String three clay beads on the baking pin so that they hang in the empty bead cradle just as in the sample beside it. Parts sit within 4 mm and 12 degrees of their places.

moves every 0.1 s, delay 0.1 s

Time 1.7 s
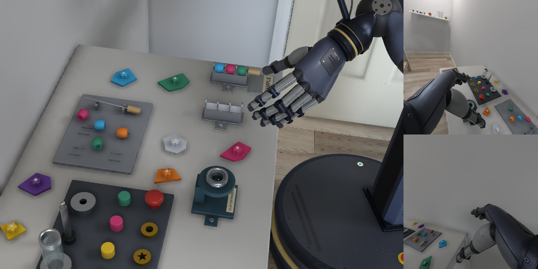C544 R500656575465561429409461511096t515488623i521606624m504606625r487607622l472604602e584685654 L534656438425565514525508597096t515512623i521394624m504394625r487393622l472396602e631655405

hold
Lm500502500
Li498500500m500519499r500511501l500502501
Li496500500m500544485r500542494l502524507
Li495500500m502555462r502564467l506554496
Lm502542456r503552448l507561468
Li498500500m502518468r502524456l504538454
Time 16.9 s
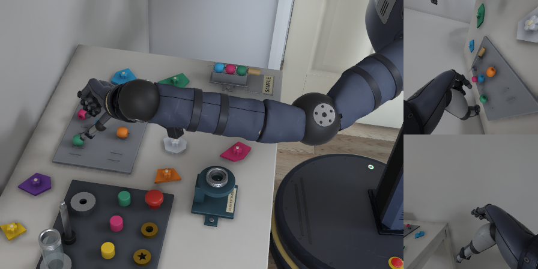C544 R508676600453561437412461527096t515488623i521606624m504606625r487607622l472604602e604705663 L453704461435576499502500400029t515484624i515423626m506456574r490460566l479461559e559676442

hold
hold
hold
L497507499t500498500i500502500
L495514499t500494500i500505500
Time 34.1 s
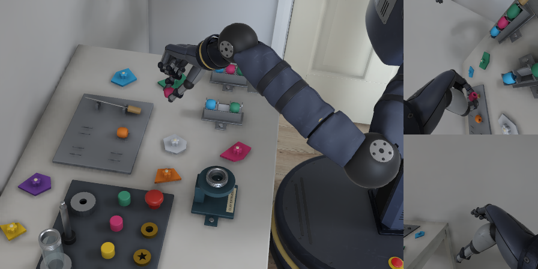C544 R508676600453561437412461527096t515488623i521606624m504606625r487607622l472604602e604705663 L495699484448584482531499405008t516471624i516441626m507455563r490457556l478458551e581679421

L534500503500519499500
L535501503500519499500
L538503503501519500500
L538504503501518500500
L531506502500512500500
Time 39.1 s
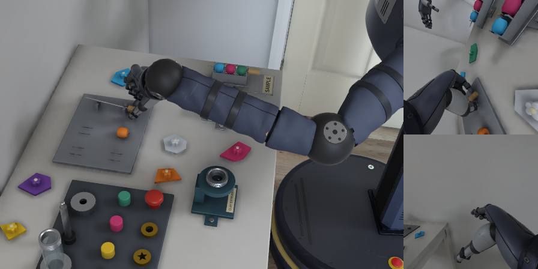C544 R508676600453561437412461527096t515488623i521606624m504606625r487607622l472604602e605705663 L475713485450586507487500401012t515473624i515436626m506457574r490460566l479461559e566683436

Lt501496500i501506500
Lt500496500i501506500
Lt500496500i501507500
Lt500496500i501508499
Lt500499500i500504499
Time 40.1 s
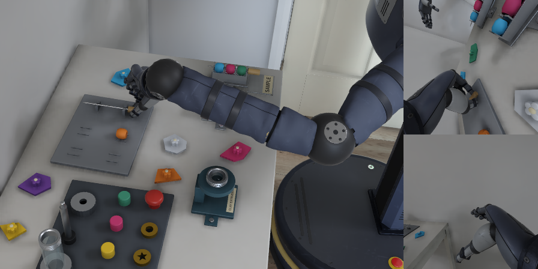C544 R508676600453561437412461527096t515488623i521606624m504606625r487607622l472604602e605705663 L475713485450586507487500401002t516467624i516444626m506457572r490460563l479461557e566683436

Ll501501498
hold
Lt501482494
hold
hold
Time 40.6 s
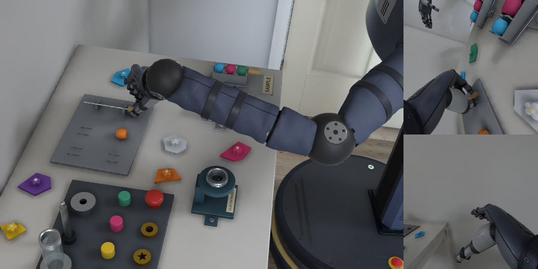C544 R508676600453561437412461527096t515488623i521606624m504606625r487607622l472604602e605705663 L475713485450586507487500401002t515467624i516444626m507456569r490460561l480462555e566683436

hold
hold
hold
hold
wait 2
L503492500
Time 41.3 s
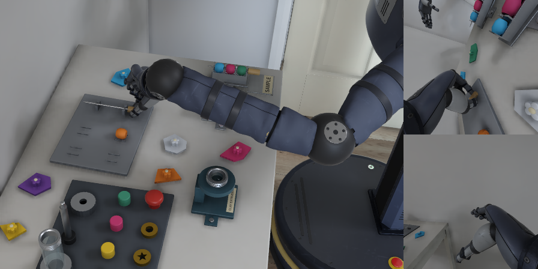C544 R508676600453561437412461527096t515488623i521606624m504606625r487607622l472604602e605705663 L475713485450586507487500401002t515467624i516444626m507456569r490460561l480462554e566683436

L509482500
L523477500
L537479499500500499500
L546484499
L549489499500500498500e533493472
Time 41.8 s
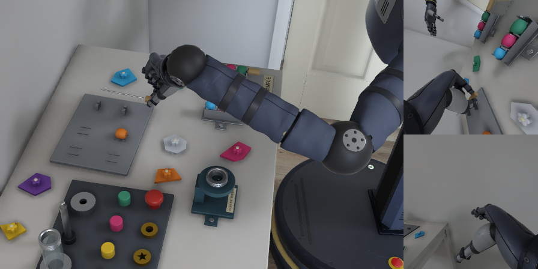C544 R508676600453561437412461527096t515488623i521606624m504606625r487607622l472604602e605705663 L487703484451587506487500401002t514467624i516444626m507456569r490460561l480462554e572681429

L550493499e536491473
L550495500501501498500e536490476
L551495500501501497500
L551497499500500497500
L551498499500500498500
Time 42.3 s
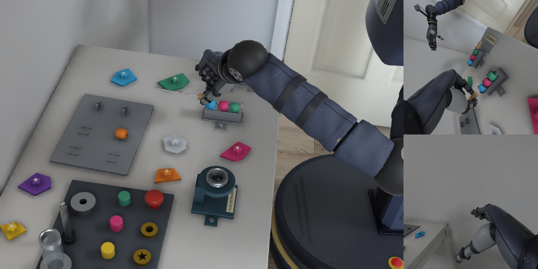C544 R508676600453561437412461527096t515488623i521606624m504606625r487607622l472604602e604705663 L515700483454588506487500401002t514467624i516444626m507456569r490460561l480462554e591676414

L551499500500500498500
L550500500500500497500
L550502499
L550503499500501498500
L550505500500501498500
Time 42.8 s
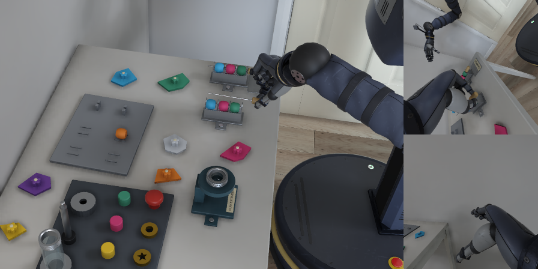C544 R508676600453561437412461527096t515488623i521606624m504606625r487607622l472604602e604705663 L544700482457590505487499401002t514467624i516444626m507456569r490460561l480462554e615661405

L545510500501500498500
L537514500
L522516500500500499500
L507516500
L500511499
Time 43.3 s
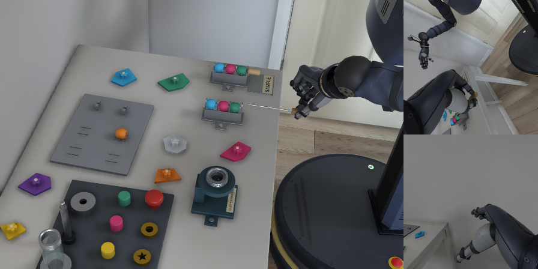C544 R508676600453561437412461527096t515488623i521606624m504606625r487607622l472604602e604705663 L563707481458591505487500401002t514467624i516444626m507456569r490460561l480462554e634641407

hold
hold
hold
L498499501500503498500
L495498501500505496500
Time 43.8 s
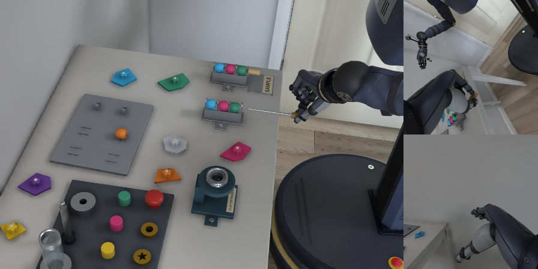C544 R508676600453561437412461527096t515488623i521606624m504606625r487607622l472604602e604705663 L563709481459591506486500401002t514467624i516444626m507456569r490460561l480462554e634641406

L495498500500504496500
L496499500
L497500501
L498500501499500499500
L498500500
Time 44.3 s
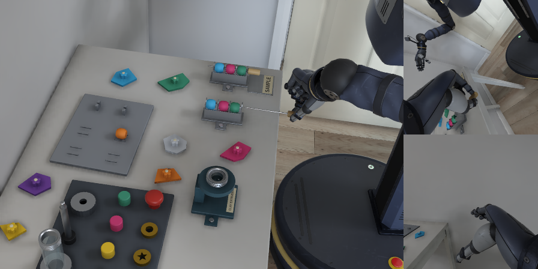C544 R508676600453561437412461527096t515488623i521606624m504606625r487607622l472604602e604705663 L561708482464593507481500402002t514467624i516444626m507456569r490460561l480462554e629647405

L497500500500500499500
L497500500500500499500
L496499500
L495500500
L494500501
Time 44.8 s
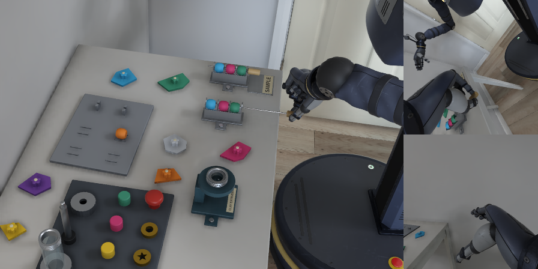C544 R508676600453561437412461527096t515488623i521606624m504606625r487607622l472604602e604705663 L560708482465594507481500402002t515467624i516444626m507456569r490460561l480462554e627649405

hold
L499500500
hold
hold
L494500500
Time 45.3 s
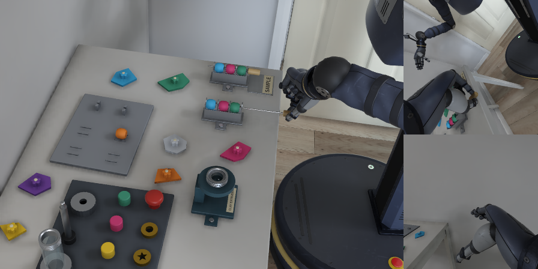C544 R508676600453561437412461527096t515488623i521606624m504606625r487607622l472604602e604705663 L558708482465593507481500402002t515467624i516444626m507456569r490460561l480462554e626650405

L489500501
L486500502
L485500502
L483500502
L482500502
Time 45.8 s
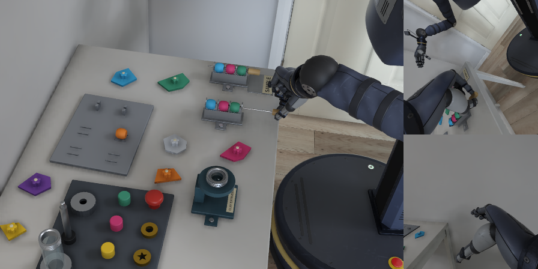C544 R508676600453561437412461527096t515488623i521606624m504606625r487607622l472604602e604705663 L551708483465593507481500402002t515467624i516444626m507457569r490460561l480462554e620657405

L482500502500501500500
L483500502
L483500502
L484500502
L486500502e487507503
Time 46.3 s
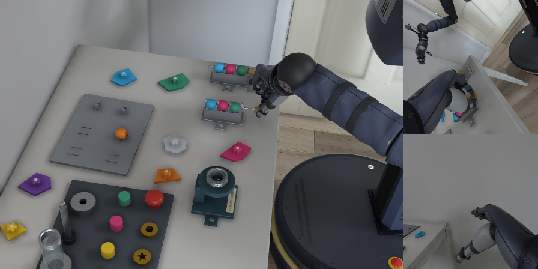C544 R508676600453561437412461527096t515488623i521606624m504606625r487607622l472604602e604705663 L542708484465594507480500402002t515467624i516444626m507457569r490460561l480462554e611667407

L488500501
L492499501
L495500501
L497500500
L498500500
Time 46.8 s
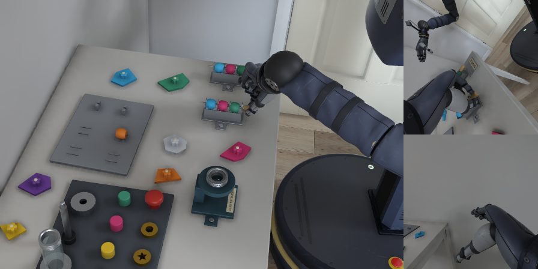C544 R508676600453561437412461527096t515488623i521606624m504606625r487607622l472604602e604705663 L537708485465594507480500402002t515467624i516444626m507457569r490460561l480462554e605670408

hold
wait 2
Lt501491497i502509497
Lt501500500i500501500
Lt500502500i500499500
L500499500t500502500i499497500
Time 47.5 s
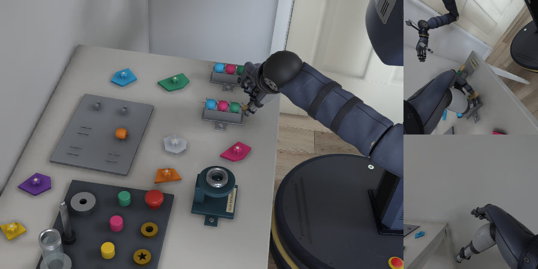C544 R508676600453561437412461527096t515488623i521606624m504606625r487607622l472604602e604705663 L536708485465593507480500402003t515468624i516443626m507457569r490460561l480462554e605671408

L500498500t500503500i500496500
L500496500t500507500i499490499m500500501r500500501l500500501
L501488500t500514500i499483499m500500502r500500502l500500503
L502479500t500515500i499482500r500499503
L505469499t500510500i500488500m500500502r499499503l500499503
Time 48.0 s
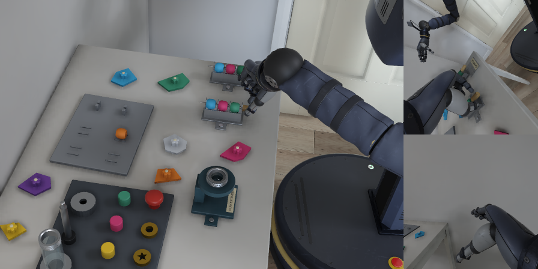C544 R508676600453561437412461527096t515488623i521606624m504606625r487607622l472604602e604705663 L536705485465593507481500402016t515476625i515433625m507457570r491460562l479462556e605670408

L507462499m500500503r500500502l500499503
L509460499r500500502l500500501
L511461499m500500502l500500501
L510468499r500500501
L507478499
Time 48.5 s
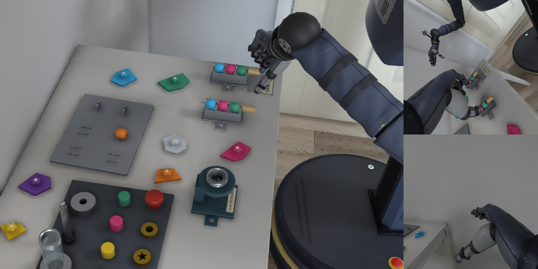C544 R508676600453561437412461527096t515488623i521606624m504606625r487607622l472604602e604705663 L541685484465593507481500402032t515486625i515421625m507457574r490459565l479462559e604666408

L503489500
hold
L500500500
hold
hold
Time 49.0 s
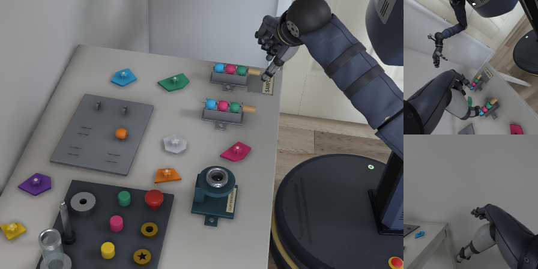C544 R508676600453561437412461527096t515488623i521606624m504606625r487607622l472604602e604705663 L543679484465593507480500402032t515486625i515421625m507457574r490459566l479461559e603665408

hold
hold
hold
hold
hold
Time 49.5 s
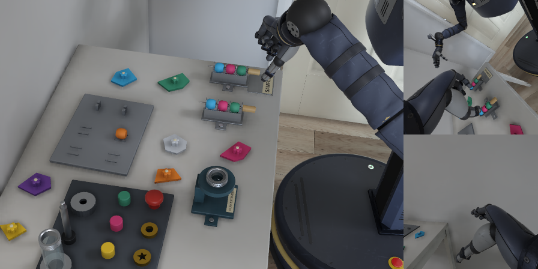C544 R508676600453561437412461527096t515488623i521606624m504606625r487607622l472604602e604705663 L543679484465593507480500402032t515486625i515421625m507457574r490459566l479461559e603665408

hold
hold
hold
hold
hold
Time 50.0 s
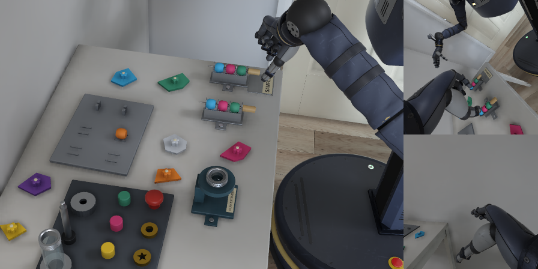C544 R508676600453561437412461527096t515488623i521606624m504606625r487607622l472604602e604705663 L543679484465593507480500402032t515486625i515421625m507457574r490459566l479461559e603665408

done
